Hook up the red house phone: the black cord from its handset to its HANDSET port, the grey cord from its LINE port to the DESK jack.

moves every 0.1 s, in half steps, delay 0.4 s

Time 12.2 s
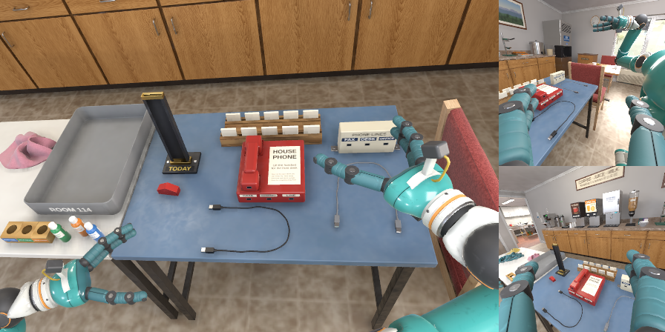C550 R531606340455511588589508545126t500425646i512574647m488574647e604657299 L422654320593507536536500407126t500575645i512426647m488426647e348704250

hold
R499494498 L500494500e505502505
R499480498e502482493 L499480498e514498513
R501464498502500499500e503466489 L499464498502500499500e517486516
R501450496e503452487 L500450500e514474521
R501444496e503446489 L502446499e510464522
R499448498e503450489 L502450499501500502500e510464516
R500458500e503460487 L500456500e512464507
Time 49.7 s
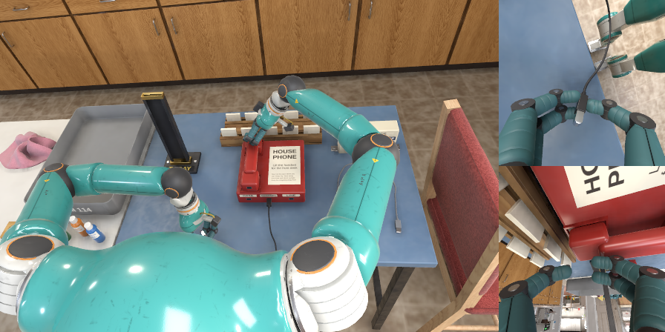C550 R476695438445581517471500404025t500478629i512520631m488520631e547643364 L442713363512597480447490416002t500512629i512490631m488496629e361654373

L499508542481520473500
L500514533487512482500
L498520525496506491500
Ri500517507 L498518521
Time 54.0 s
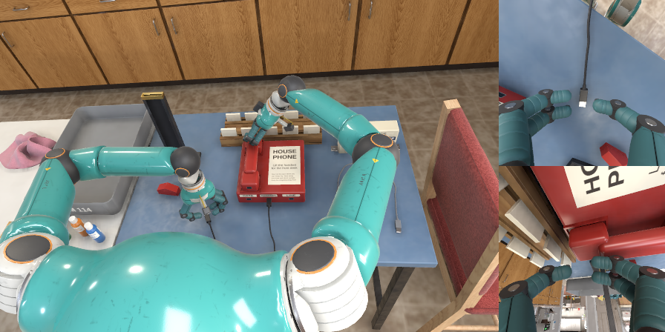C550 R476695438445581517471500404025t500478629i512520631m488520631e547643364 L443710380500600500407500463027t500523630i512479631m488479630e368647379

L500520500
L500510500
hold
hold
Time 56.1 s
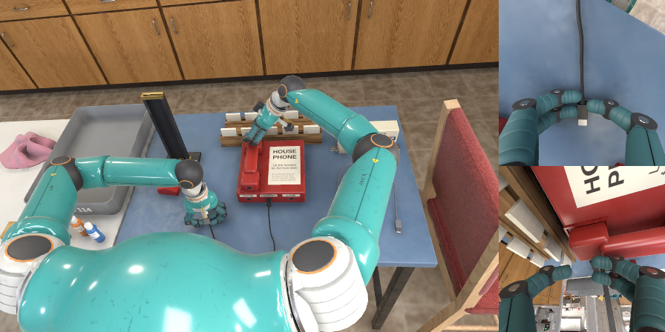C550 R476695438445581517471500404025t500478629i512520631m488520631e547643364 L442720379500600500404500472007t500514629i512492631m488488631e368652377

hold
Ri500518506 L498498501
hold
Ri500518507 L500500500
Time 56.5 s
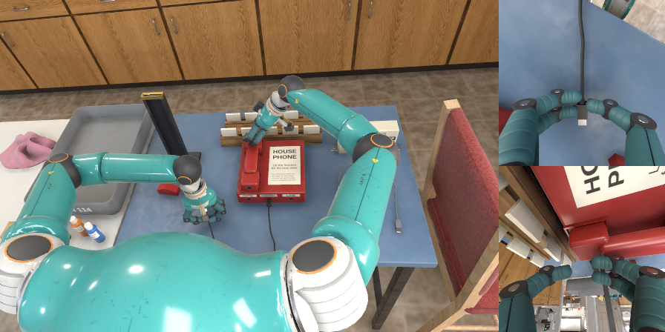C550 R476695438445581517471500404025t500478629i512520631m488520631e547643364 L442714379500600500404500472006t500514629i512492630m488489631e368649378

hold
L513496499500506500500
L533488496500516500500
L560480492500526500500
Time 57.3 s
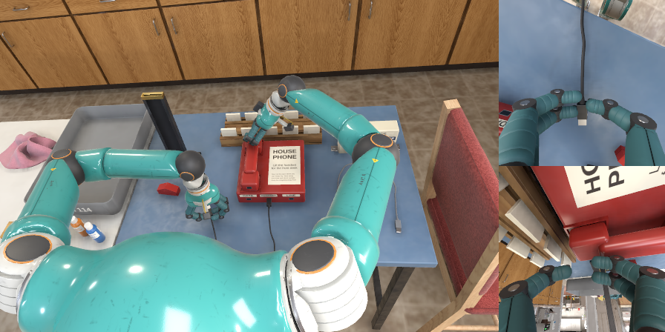C550 R476695438445581517471500404025t500478629i512520631m488520631e547643364 L447712378500600500402500480006t500514629i512492630m488489631e371648379

L564480519502526499500
Ri500517506 L536490530499514498500
L514496522
L503500512
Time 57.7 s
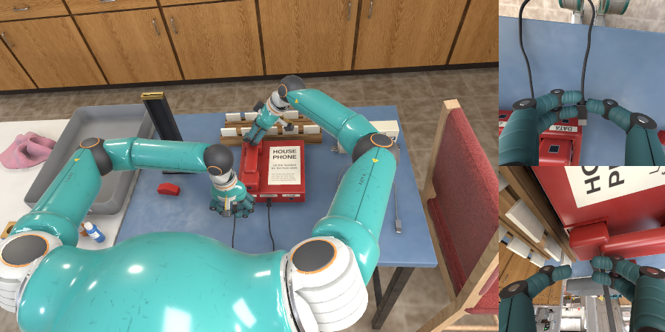C550 R476695438445581517471500404025t500478629i512521631m488520631e547643364 L467705376501600501400501508006t500514629i512492630m488489631e389645383

hold
Ri500517507 L500500504
hold
hold
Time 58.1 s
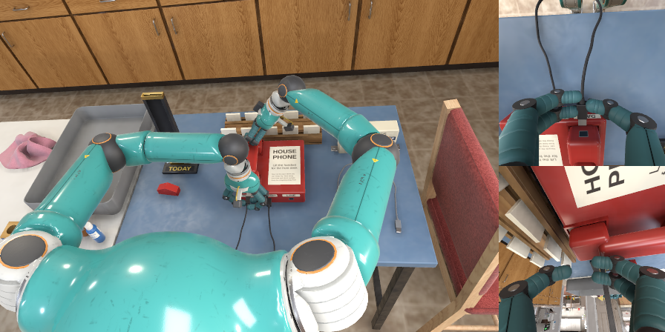C550 R476695438445581517471500404025t500478629i512521631m488520631e547643364 L473703380501600501401501517006t500514629i512492630m488489631e398643384

hold
L499502512
L499502522
L501502522
L501502517
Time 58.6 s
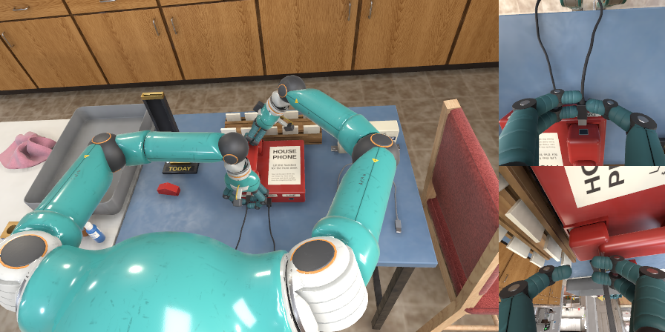C550 R476695438445581517471500404025t500478629i512521631m488520631e547643364 L473703381502600501401501517006t500514629i512492630m488489631e398642384

L502500514
L502500514
hold
hold
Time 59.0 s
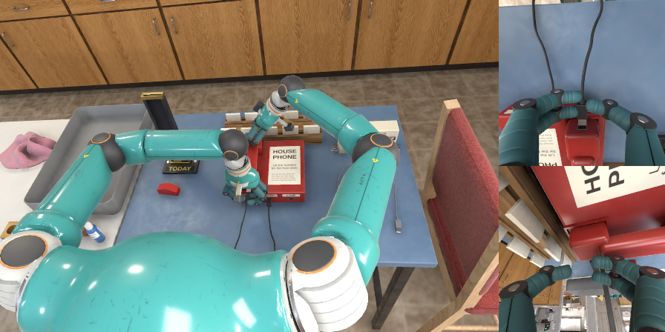C550 R476695438445581517471500404025t500478629i512521631m488520631e547643364 L473703384501600501401501517006t500514629i512492630m488489631e398642384

Ri500517507 L501500506
hold
hold
hold
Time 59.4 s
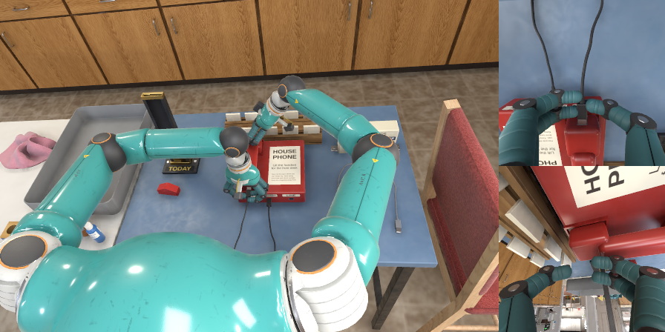C550 R476695438445581517471501404025t500478629i512520631m488520631e547643364 L473703386501600501401501517006t500514630i512492630m488489631e398642384

hold
L501500513t500486491i500510494m500512493
L503500521i500511494m500513493
L503500525t500485491
Ri500517507 L502500530
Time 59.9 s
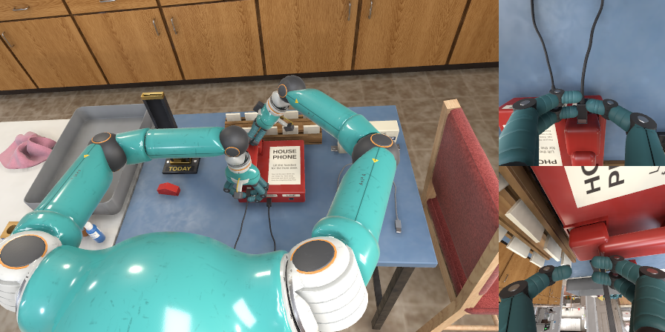C550 R476695438445581517471500404025t500478629i512520631m488520631e547643364 L473703386502600501401501517006t500514630i512492630m488489631e398642384

L502500528
hold
Ri500519507
Ri500520507
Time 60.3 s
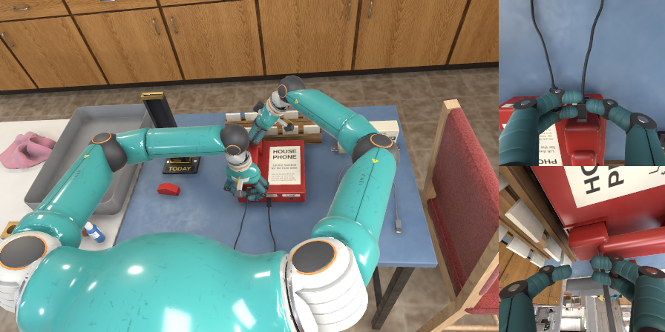C550 R476695438445581517471501404024t500478629i512519631m488520631e547643364 L474703388501600500402501517006t500514630i512493630m488489631e398642384

hold
Ri500521507
hold
L499500513
Ri500522506 L499500507
L498502501
Ri500522506 L497502499
L499502498
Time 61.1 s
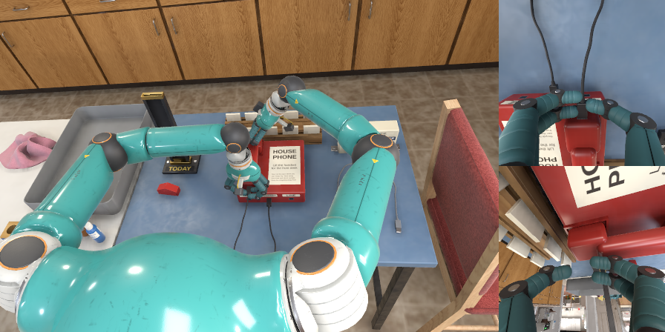C550 R476695438445581517471501404024t500478629i512518630m488520631e547643364 L474703389502600500401501517006t500514630i512492630m488489631e399642384

L499502498
hold
Ri500520507
hold
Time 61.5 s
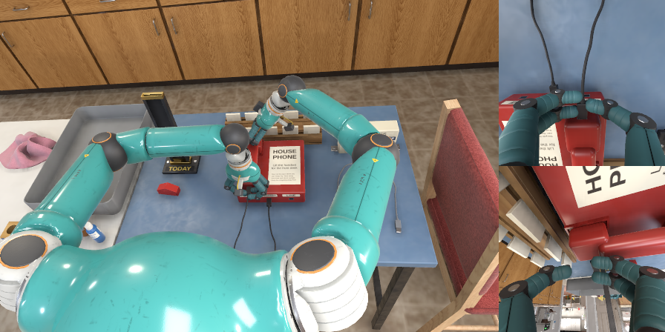C550 R476695438445581517471501404025t500478629i512521630m488520631e547643364 L474703388502600501401501517006t500514630i512492630m488489631e398642384

Ri500519507
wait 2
Lt500487491i500509494m500512493
Lt500495496i500501498m500504497
Ri500518507 Lt500504500i500491500m500495499
Lt500508501i500488501m500492500
Lt500509501i500488501m500491500
Lt500505500i500493501
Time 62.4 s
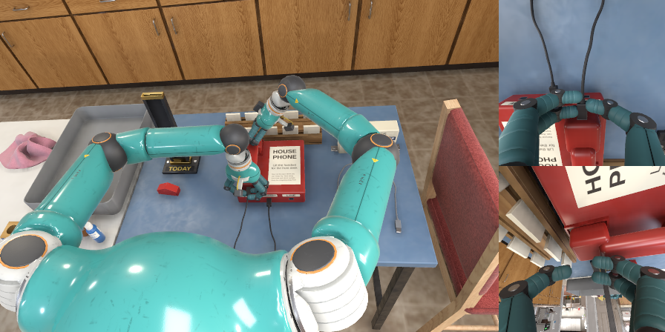C550 R477695438445581517471501404025t500478629i512521630m488520631e547643364 L474703388502600501401501517006t500514630i512492630m488489631e398642384

Ri500518508 Li500498500m500498500
hold
Ri500517508 Lt500499500
hold
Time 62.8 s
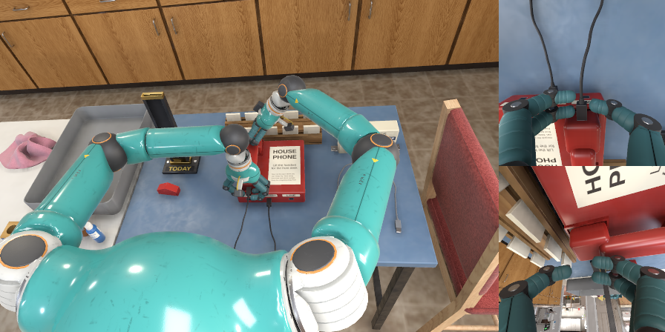C550 R477695438445581517471500404025t500478629i512521630m488520631e547643364 L474703388502600501401501517023t500521630i512481631m488481631e398642384

hold
R501498488 L498482490
R509474485502498495500 L495462480502500499500
R519452469514490483500 L489446481508500494500
R533448452525484467500i500516503 L480440485517500488500e459464507
R538476443530480456500 L466432502530500478500
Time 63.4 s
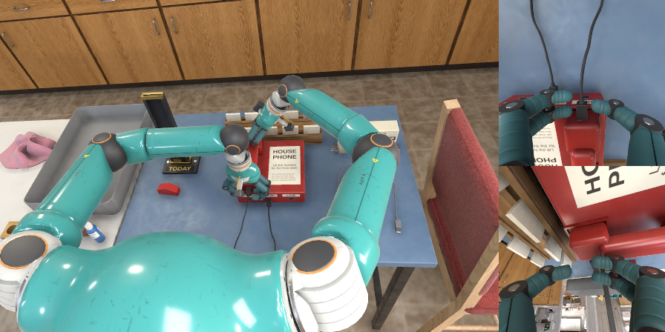C550 R477695438445582517471500404025t500478629i512520631m488520631e548643364 L474703388502600501401501517024t500521630i512480631m488480630e398642384

R538508439530476449500i500517502 L457432517539500469500
R536524433527472448500 L461444520535500471500
R542516443530470449500i500494496 L473462514524500480500
R548522441523464450500i500487495 L488482508511500491500
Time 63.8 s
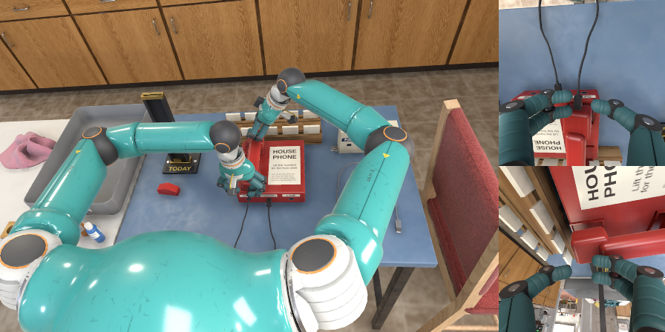C550 R483685433457587525480518404024t500478629i512519633m488520631e556633360 L471691385508599510402507517024t500521630i512480631m488480630e389635385

R554524436517458451500i500487495
R561524431511452456500e538474463 L500502500500500500500
R565526426504448461500i500497499 L500502500
R566526424499446463500i500498500
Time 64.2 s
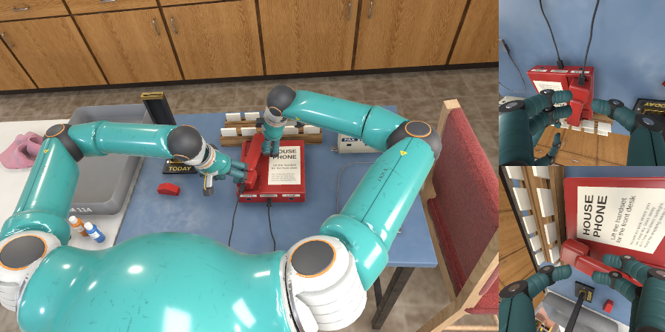C550 R491688422482591537507539408032t500478629i512534635m488520631e562629356 L464680389525592531404519520024t500521630i512480631m488480630e376632384

R568528423495444465500
R569526425490442469500
R568528427481444473500
R564528432472446477500
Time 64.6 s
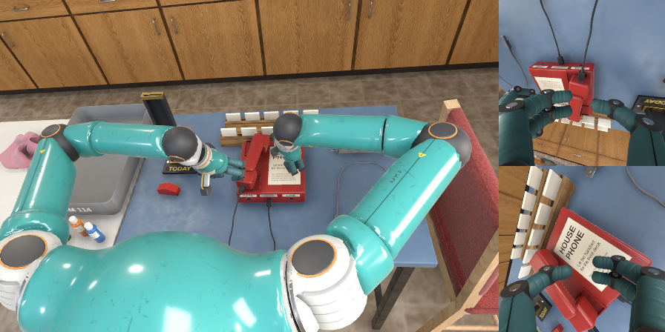C550 R504693407497590543551538423025t500478629i512522631m488520631e571624348 L464679389526591533404520520024t500521630i512480631m488480630e375632383

R560528438466446483500
R558528443462448489500
R551528448460450494500
R539534460469462499500
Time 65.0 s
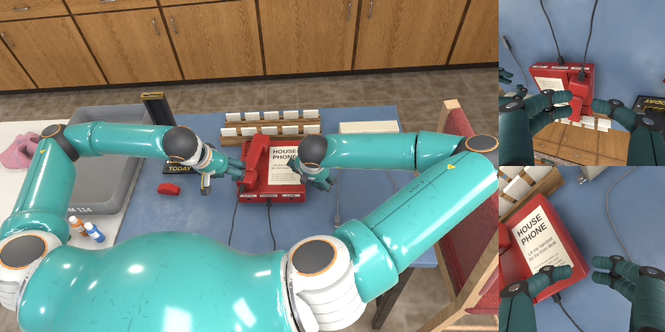C550 R519698391501593536585518451025t500478629i512520631m488520631e580620335 L464679389526591532404520520024t500521630i512480631m488480630e375632383

R526538475480476500500e499504503
R514528487488486499500
hold
R500502500
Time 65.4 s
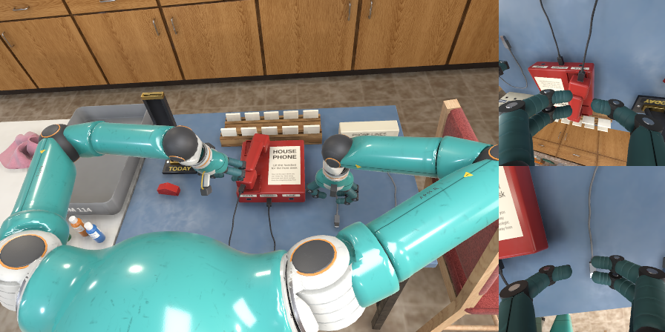C550 R531704377501600510599501485025t500478629i512520631m488520631e584616327 L464679389526591532404520520024t500521630i512480631m488480630e375632383

hold
hold
hold
L510506522498504505500t500509500i500492500m500492500
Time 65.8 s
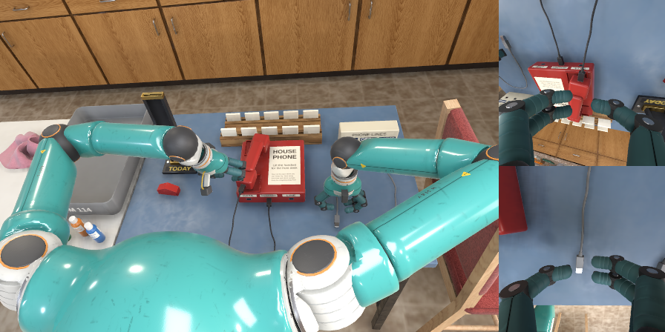C550 R535710373500600500600500497025t500478629i512520631m488520631e584617328 L464679389526591532404520520024t500521630i512480631m488480630e375632383

L523510547494506511500t500512500i500488500m500489500
L538514569489508520500m500490500
L546518582487512524500i500494500m500494500
L547520589487512524500
L543524586488512521500
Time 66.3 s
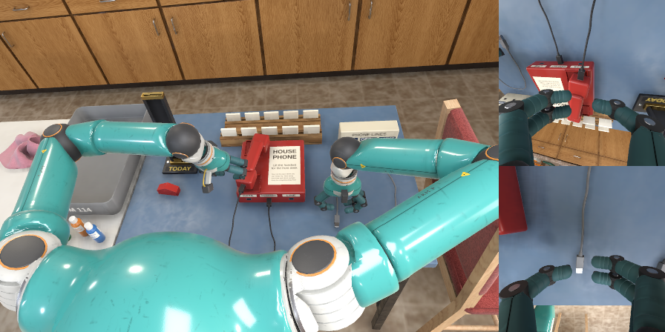C550 R535710373500600500600500497025t500478629i512520631m488520631e584617328 L466681394523593530404517522036t500527630i512474631m488474631e378631384

L532532560491508515500
L517538534497504508500
L507526515
L500512504
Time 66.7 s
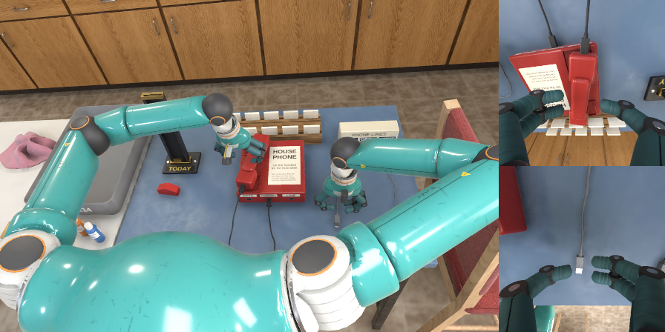C550 R535710374500600500600500497025t500478629i512520631m488520631e584617328 L474684410510598520404504528047t500533630i512469631m488469631e392630386

L500504500500500500500
L500502500
hold
hold
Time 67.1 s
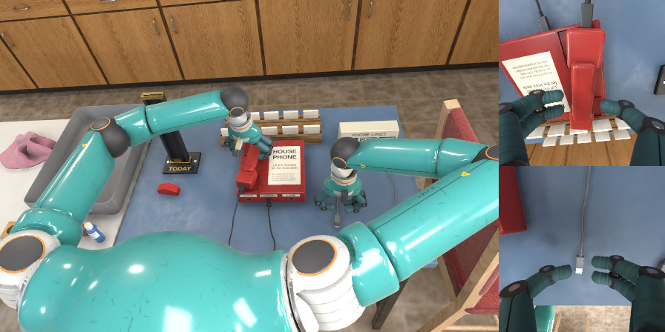C550 R535710374500600500600500497025t500478629i512520631m488520631e584617328 L477690416505598517405500531047t500533630i512469631m488469631e403632385

L501516502
L502532504
L502538505500498500500
L502530505
L502518504
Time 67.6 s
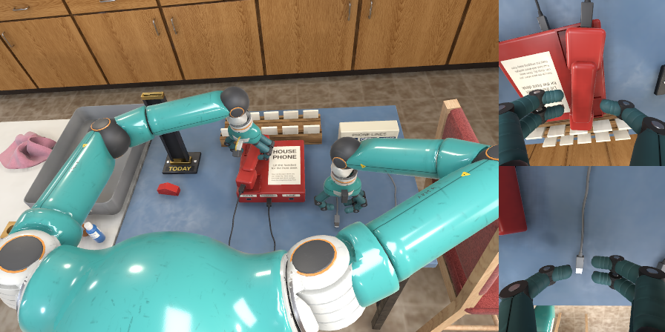C550 R535710373500600500600500497025t500478629i512520631m488520631e584617328 L477691417505598516405500531047t500533630i512469631m488469631e403633385

hold
L500500500
Lt500497500i500504500m500504500
Lt500496500i500505500m500505500
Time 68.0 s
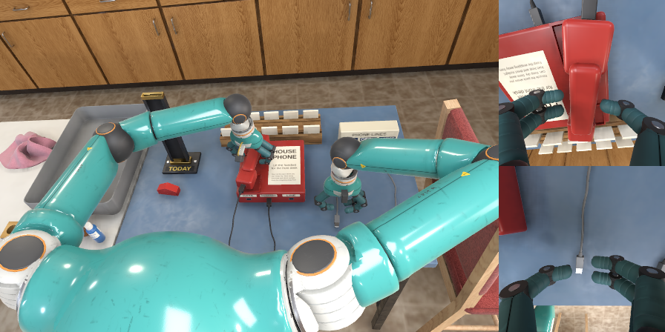C550 R535710373500600500600500497025t500478629i512520631m488520631e584617328 L478698417505599516405500530047t500533630i512469631m488469631e404637384

Li500505500m500505500
Lt500494500i500505500m500505500
Li500505500m500505500
Li500505500m500505500
L500500500t500502500i500505500m500505500
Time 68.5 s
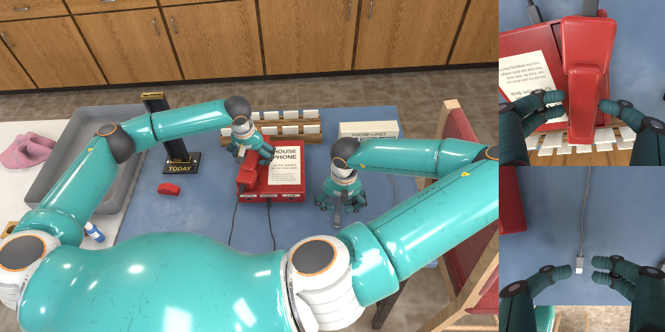C550 R535710373500600500600500497025t500478629i512520631m488520631e584617328 L478698418505598516405500530041t500530630i512472631m488472631e404637384

Lt500498498i500502499m500502499
Lt500493496i500505497m500505497
Lt500489495i500507496m500506496
hold
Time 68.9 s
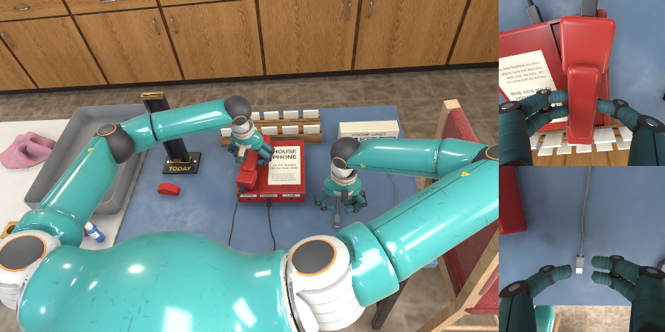C550 R535710373500600500600500497025t500478629i512520631m488520631e584617328 L478698418505598516405500530033t500528630i512477631m488477631e404637384

L500494500500498500500t500489496i500509497m500508497
L499490498500494500500
L499492498500488500500m500509497
L497496499500482500500e503492501
L497498499500478500500
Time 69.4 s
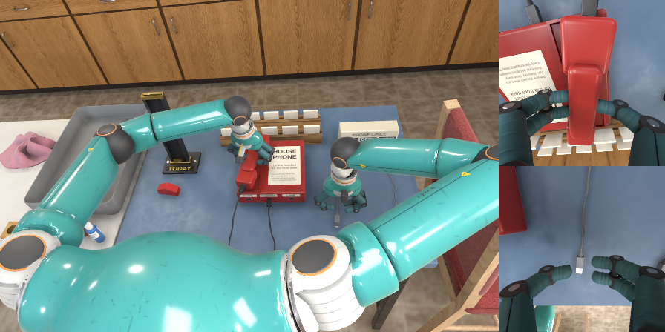C550 R535710374500600500600500497025t500478629i512520631m488520631e584617328 L478698418505599516405500530031t500526629i512478630m488478630e404637384

L496498500500478500500
L497498499500482500500
L497498499500488500500
L499498498500494500500
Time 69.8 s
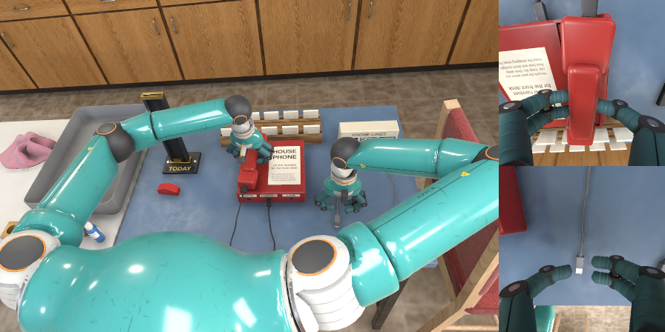C550 R535710374500600500600500497025t500478629i512520631m488520631e584617328 L477697417503598517402500520031t500525629i512478630m488478630e404636384

hold
hold
L500504500
L500508500
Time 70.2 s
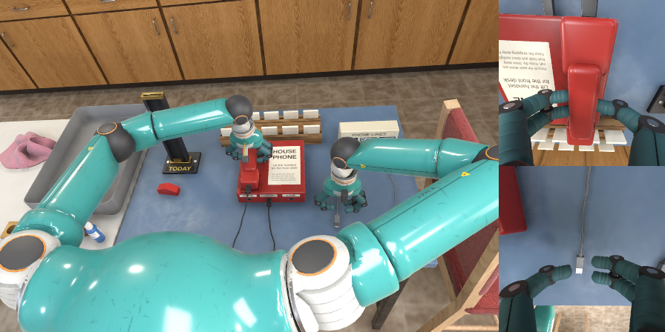C550 R535710374500600500600500497025t500478629i512520631m488520631e584617328 L476697417501598517400500509031t500525629i512478631m488478630e405636384

L500510500
L500508500
L500506500500498500500
hold
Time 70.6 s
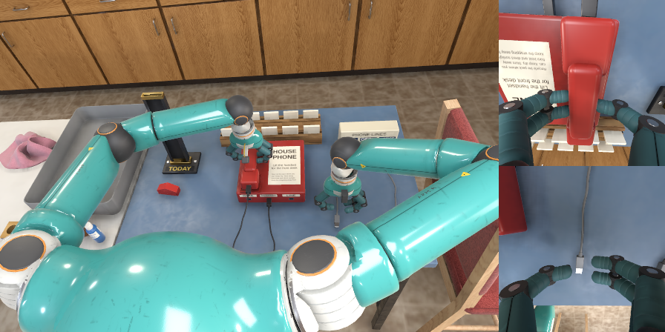C550 R535710374500600500600500497025t500478629i512520631m488520631e584617328 L476698417501599517400500508031t500525629i512478631m488478630e405636384

hold
hold
hold
L499502498
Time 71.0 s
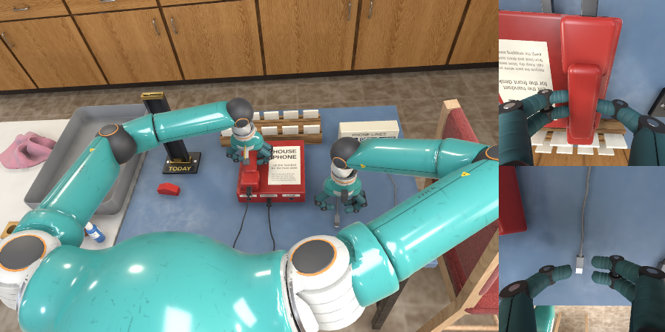C550 R535710374500600500600500497025t500478629i512520631m488520631e584617328 L476700417501598517400500507030t500525629i512478630m488478630e405637384

L499504498t500492497i500507497m500507498
Lt500497499i500503499m500502499
L500504500t500501500i500499500m500499500
Lt500502500i500498500m500498500
Lt500503500i500497500m500497500
Lt500504501i500496500m500496500
Lt500507501i500492500m500493500
Lt500504500i500494500
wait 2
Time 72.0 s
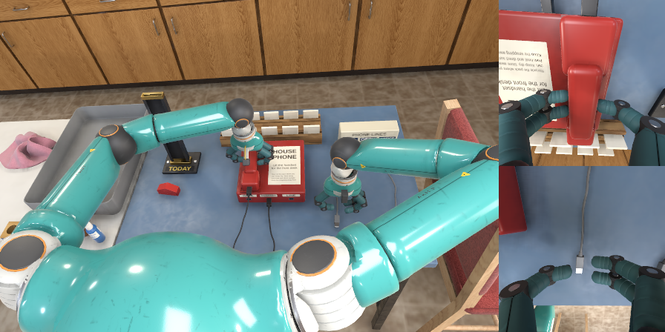C550 R535710373500600500600500497025t500478629i512520631m488520631e584617328 L476700417501599517400500507036t500528629i512475631m488475630e405637384

L500496500
L500480500
L500462500
L500450500
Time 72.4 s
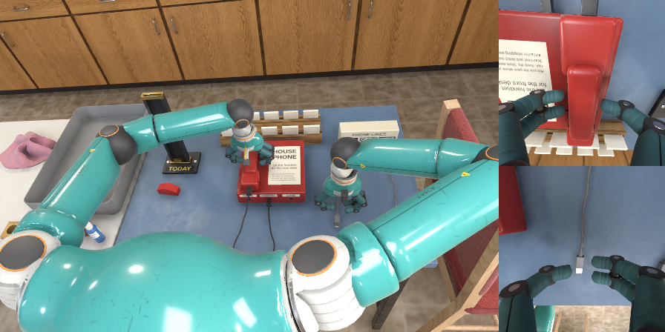C550 R535710373500600500600500497025t500478629i512520631m488520631e584617328 L476700417501598517400500507047t500533630i512469631m488469631e405637384

L500446500
L500450500
L498460501
L500476500
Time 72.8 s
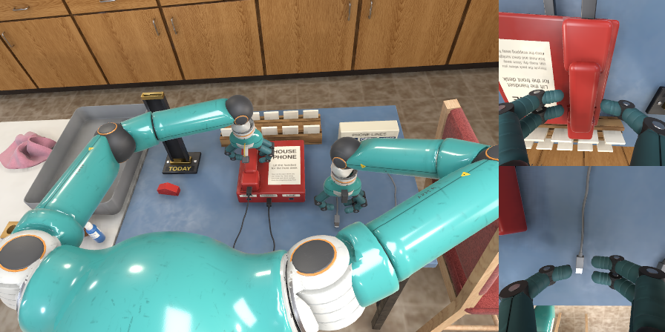C550 R535710373500600500600500497025t500478629i512520631m488520631e584617328 L476695417501598517400500507047t500533629i512469631m488469630e404634385

hold
hold
hold
R497518499500508500500
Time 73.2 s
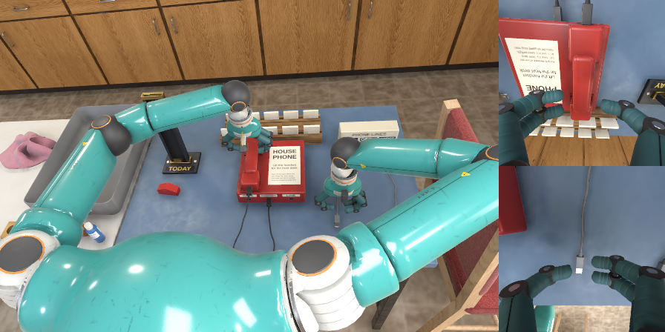C550 R535710373500600500600500497025t500478629i512520631m488520631e584617328 L476686417501598517400500507047t500533629i512469631m488469630e404630385

R497536497500514500500
R497542499500512500500
R499540498500508500500
R499532498
